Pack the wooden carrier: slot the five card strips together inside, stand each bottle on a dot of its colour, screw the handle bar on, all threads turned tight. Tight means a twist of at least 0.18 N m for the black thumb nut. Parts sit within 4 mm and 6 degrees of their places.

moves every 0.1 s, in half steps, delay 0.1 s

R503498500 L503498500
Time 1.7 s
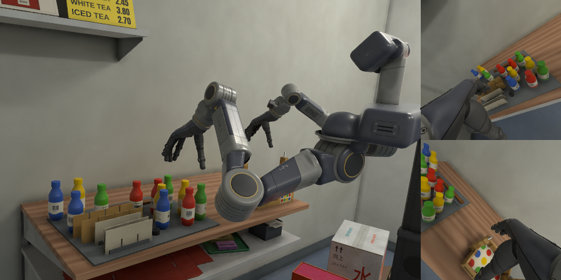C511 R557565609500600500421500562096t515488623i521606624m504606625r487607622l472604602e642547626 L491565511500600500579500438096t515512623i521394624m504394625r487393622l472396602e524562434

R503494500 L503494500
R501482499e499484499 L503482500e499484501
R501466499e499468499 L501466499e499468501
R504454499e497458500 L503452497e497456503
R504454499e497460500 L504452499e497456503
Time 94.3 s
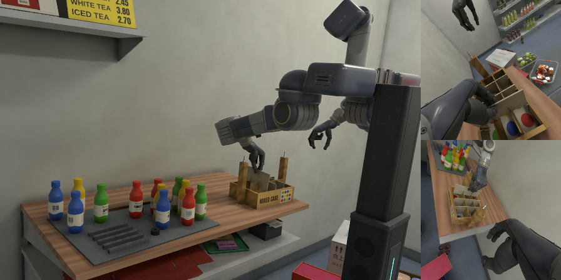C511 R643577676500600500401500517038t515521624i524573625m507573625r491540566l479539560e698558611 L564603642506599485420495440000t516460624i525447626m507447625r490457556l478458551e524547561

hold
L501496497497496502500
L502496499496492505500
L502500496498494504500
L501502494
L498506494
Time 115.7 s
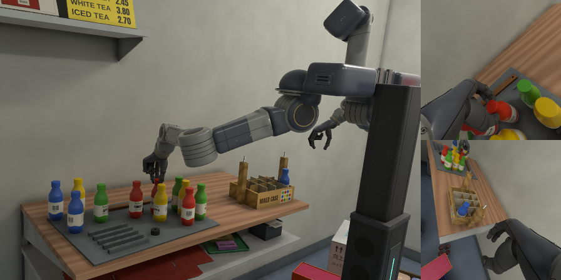C511 R643577676500600500401500517038t515521624i524573625m507573625r491540566l479539560e698557612 L461604578500600500554500416024t515474624i524434626m507435626r490460566l479461560e499547481

Lt501484496r500500497l501500497
Lr500500497l501500497
L501496497r500500497
L501478497r500500497l500500498e494484499
L501454497r500500497l500500498e491470497
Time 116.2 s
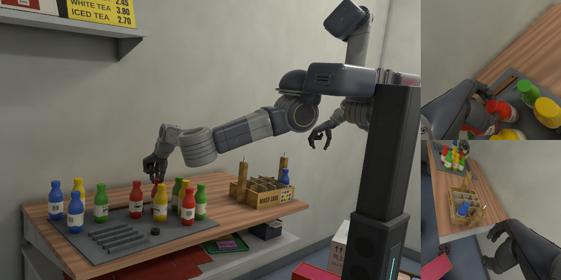C511 R643577676500600500401500517038t515521624i524573625m507573625r491540566l479539560e698558612 L461604578501600500554500416022t514473624i524435625m506436625r491460561l479461555e498546481

L501424497
L503402501r500499498l500499498
L507392510e484444508
L512394521500502500500e482440519
L521404539500504500500r499499499l500499499
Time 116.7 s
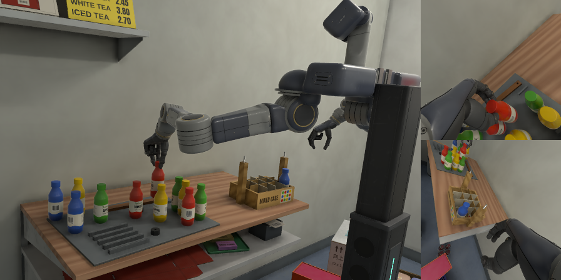C511 R643577676500600500401500517038t515521624i524573625m507573625r491540566l479539560e698558612 L461581579500600500554500416022t514473624i524435625m506436625r491459558l479460552e495533481

L531418558500504500500
L541436573500504500500
L548450581500506500500t503485496r500499499l500499499e486466574
L553462585500506500500e490466576
L558472584500506500500e495478580
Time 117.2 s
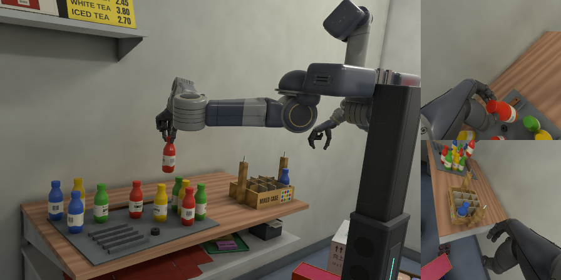C511 R643577676500600500401500517038t515521624i524573625m507573625r491540566l479539560e698557612 L471563598500600500550500413022t514473624i524435626m506436625r490458556l478458551e491522499

L562482583501506502500e501486585
L566488581501506502500e506484582
L571494578502506499500e511492582
L573498574502508499500e515496577
L576502572501508502500e520494578
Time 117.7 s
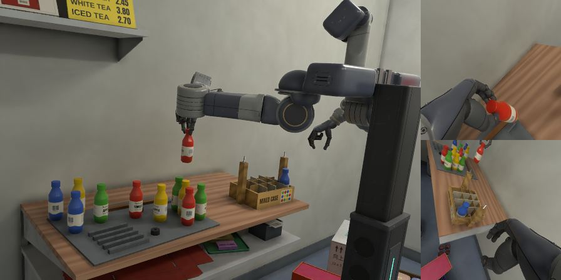C511 R643577676500600500401500517038t515521624i524573625m507573625r491540566l479539560e698557611 L489560621501600500545500411022t515473624i524435626m506436625r490458556l478458551e493519521

L578506568501506502500e525494577
L583508565500506500500e529498577
L585510559500508500500e532504574
L589514554502508499500e534504566
L591514550502506499500
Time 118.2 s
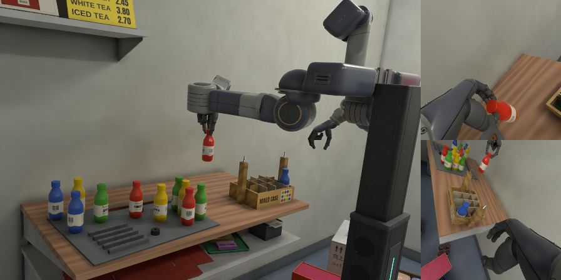C511 R643577676500600500401500517038t515521624i524573625m507573625r491540566l479539560e698557611 L512563640500600500538500408022t515473624i524435626m506436625r490458556l478458551e501519541

L593514546501506502500
L592516542501508502500
L596518537502508499500e546504556
L599516533502506499500
L600514528500506500500
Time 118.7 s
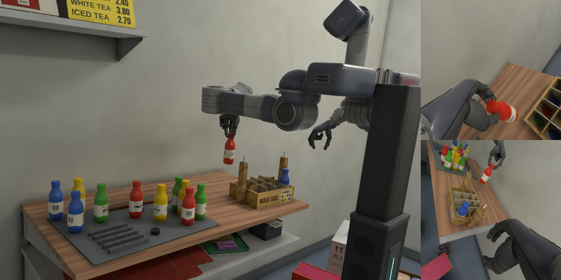C511 R643577676500600500401500517038t515521624i524573625m507573625r491540566l479539560e698558611 L538568653500600500532500405022t515473624i524435626m506436625r490458556l478458551e513520557

L602516524500508500500
L603516521502508499500e557506546
L602516517502506499500e561502541
L603516511501506502500e563502537
L605516507501506502500
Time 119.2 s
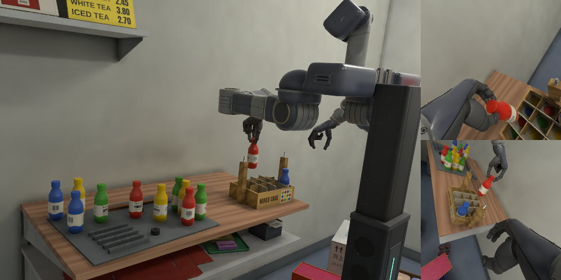C511 R643577676500600500401500517038t515521624i524573625m507573625r491540566l479539560e698558611 L565573659500600500526500404022t515473624i524435626m506436625r490458556l478458551e529522569

L604514505500506500500
L597516501502506499500
L568522498502504499500
L537528497
L512520497
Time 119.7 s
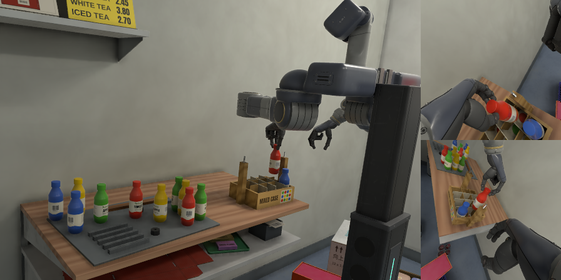C511 R643577676500600500401500517038t515521624i524573625m507573625r491540566l479539560e698558611 L589579661500600500522500402022t515473624i524435626m506436625r490458556l478458551e543526575

L502508496
Lt501485496i498510497m501504499r500499500
hold
hold
hold
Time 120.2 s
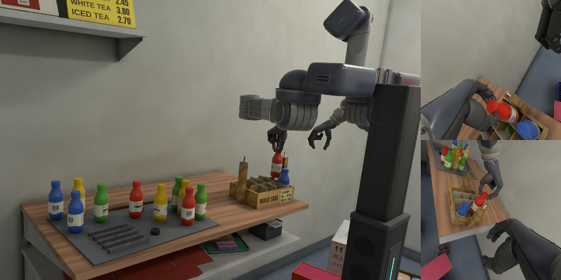C511 R643577676500600500401500517038t515521624i524573625m507573625r491540566l479539560e698558611 L590582661500600500522500402022t514472624i524435626m507435625r490457556l478458551e543526575

L499498496
L498498494
hold
L498496494t503486496m500505498
hold
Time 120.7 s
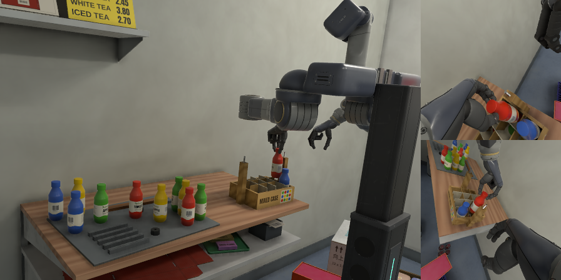C511 R643577676500600500401500517038t515521624i524573625m507573625r491540566l479539560e698558611 L590582661500600500522500402022t514472624i524435626m507435625r490457556l478458551e543527575

hold
L501504497e507498503
L501512497e506502501
L499516496e507508503
L499522496e506512501
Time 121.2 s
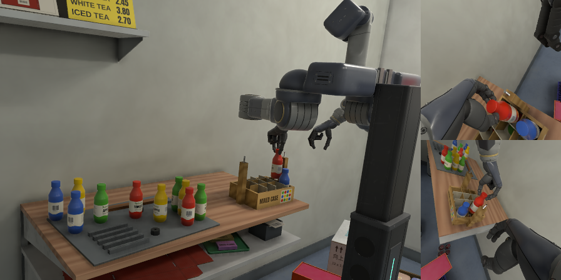C511 R643577676500600500401500517038t515521624i524573625m507573625r491540566l479539560e698557611 L590584661500600500522500402022t515473624i524435626m507436625r490457556l478458551e543527575

L499530496e504518499
L499540496e508522502
L498544497e506520498
L498544497
L498544497499500498500
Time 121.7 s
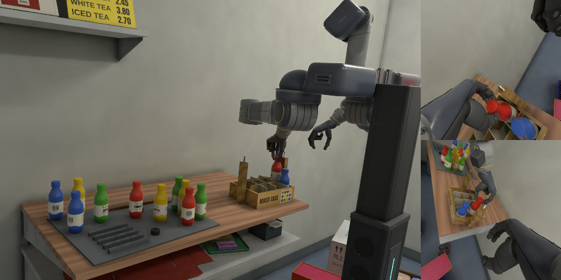C511 R643577676500600500401500517038t515521624i524573625m507573625r491540566l479539560e698557611 L590594661500600500522500402022t515473624i524435626m507436625r490457556l478458551e544532574

L499538496
L499528496
L499520496502500499500
hold
L498500497
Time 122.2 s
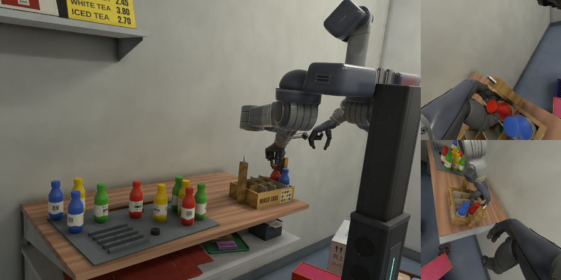C511 R643577676500600500401500517038t515521624i524573625m507573625r491540566l479539560e698557611 L590603661501600500522500402022t515473624i524435625m507436624r490457556l478458551e545537574

hold
hold
Lt502489497i498508498m500503499
Lt501496500i499503500m500501500
L501498497t500501500i500499500m500499500
Lt500502500i500498500m500498500
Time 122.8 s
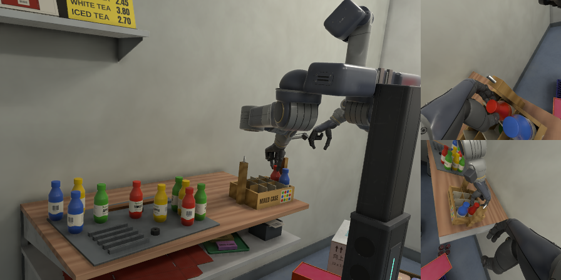C511 R643577676500600500401500517038t515521624i524573625m507573625r491540566l479539560e698558612 L590603661502600500522500402024t515474624i524434626m507436625r490457556l478458551e545537574

L498492497t500503500i500497500m500496500
L498482497t500504500i500496500m500495500
L497458495t500506500i500493500m500493501r500501502l500502504
L492438488m500494501r500502506l500501503e480466499
L473424474500496500500m500496500r500501504l501502505e458454492
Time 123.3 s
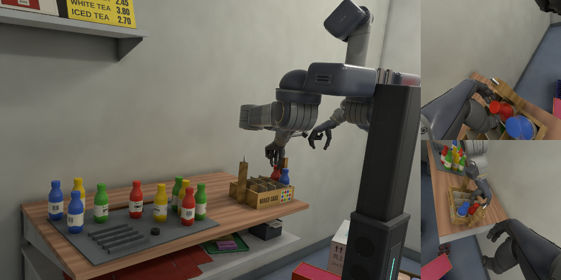C511 R643577676500600500401500517038t515521624i524573625m507573625r491540566l479539560e698558612 L589597660502600500522500402037t515480624i524427626m507428625r490458558l478459553e542533574

L451420458500492500500t500501500l500500503
L432432444500490500500r500500502l500500503
L421450435498488501500l500500502
L415468429498486501500r500500502e423482453
L414480428500486500500r500500502l500500501e422480444
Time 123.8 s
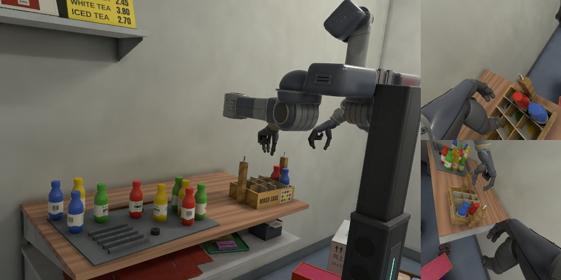C511 R643577676500600500401500517038t515521624i524573625m507573625r491540566l479539560e698558612 L576581649501600500529500404041t515481624i524425626m507426625r490459562l478460557e526525567

L413488426500486500500l501500501
L413494426498486501500r500500502
L411496427498486501500e437494429
L411502427497484499500r500501501l500501501e443494425
L413504426497484499500r500501501e446498418
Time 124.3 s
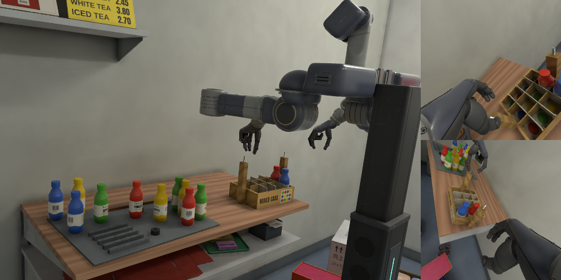C511 R643577676500600500401500517038t515521624i524573625m507573625r491540566l479539560e698558612 L549578628501600501543500410041t515482624i524425626m507425625r490459565l479460559e503522545

L413506426500486500500e452502412
L414510428500486500500e458502411
L412512429498486501500e467506409
L412512429498486501500e474504409
Re498500501 L414512428500486500500e480504405
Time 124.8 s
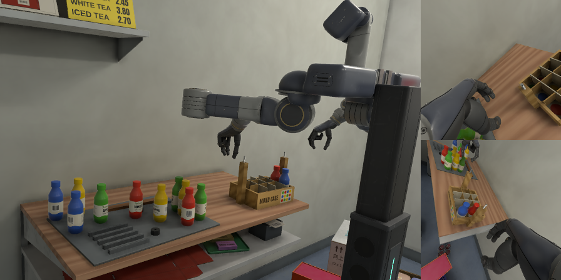C511 R643577676500600500401500517038t515521624i524573625m507573625r491540566l479539560e698558612 L525580609501600500555500416041t515482624i524425626m507425625r490460566l479461560e492523520

L414514428500486500500e488502405
L414516428500486500500e494502403
L414518428500486500500e501506408
L415520429498486501500e505506410
L415520429499486503500e511506416
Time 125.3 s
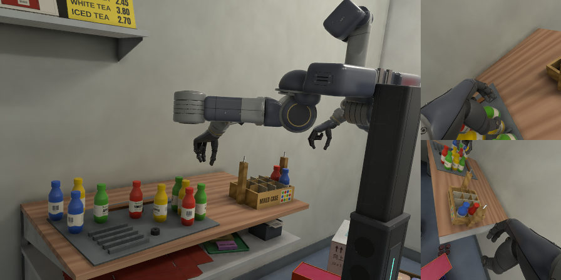C511 R643577676500600500401500517038t515521624i524573625m507573625r491540566l479539560e698558612 L502585590501600500566500424041t515482624i524425626m507425625r490460566l479461560e491524493

L415520429501486502500e516502420
L415520429500486500500
L415520429500486500500
L415522429500486500500e522504442
L417522433498488501500e520500453
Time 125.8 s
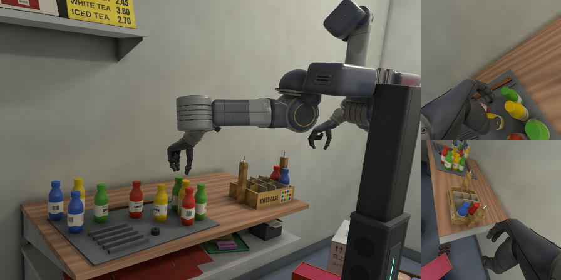C511 R643577676500600500401500517038t515521624i524573625m507573625r491540566l479539560e698558612 L478591571500600501575500434041t515482624i524425626m507425625r490460566l479461560e497525473

L438526450498490501500e513506472
L466528470
L486518486501496502500
hold
L502500499500500500500
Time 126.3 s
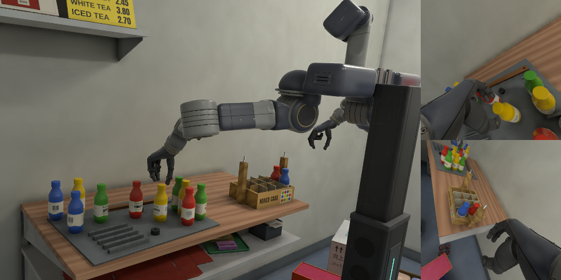C511 R643577676500600500401500517038t515521624i524573625m507573625r491540566l479539560e698558612 L466597562500600500579500439041t515482624i524425626m507425625r490460566l479461560e499527469

hold
hold
hold
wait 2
L503500501
hold
